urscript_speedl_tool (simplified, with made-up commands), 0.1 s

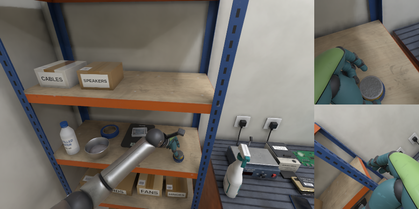R 272 59 190, -69 18 70, 72 10 69, 96, tips 15 -12 123, 21 106 124, 4 106 125, -13 107 122, -28 104 102. L 105 569 544, 45 89 -5, -11 0 -99, 39, tips 15 -10 124, 15 -85 126, 6 -43 74, -10 -40 66, -21 -40 60. Camera 630, 0 49 87, 100 0 0

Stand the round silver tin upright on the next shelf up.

right: speedl(in_tool([0.000, 0.000, 0.000, 0.00, 0.00, 0.00]), a=5)
right: rq_move(0)
right: set_thumb([0.000, 0.000, 0.000])
right: set_index([0.000, 0.000, 0.000])
right: set_middle([0.000, 0.000, 0.000])
right: set_ring([0.000, 0.000, 0.000])
right: set_little([0.000, 0.000, 0.000])
left: speedl(in_tool([-0.022, -0.003, 0.050, 0.00, 0.00, 0.00]), a=5)
left: rq_move(147)
left: set_thumb([0.000, 0.000, 0.000])
left: set_index([0.000, 0.000, 0.000])
left: set_middle([0.000, 0.000, 0.000])
left: set_ring([0.000, 0.000, 0.000])
left: set_little([0.000, 0.000, 0.000])
